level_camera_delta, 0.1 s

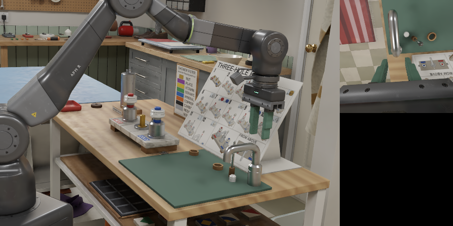R 254 341 1187, 0 100 0, -50 0 87, 37. Base. Camera 495, 1 25 97, 100 -6 0

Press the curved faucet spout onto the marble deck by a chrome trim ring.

R499514500 B500500500
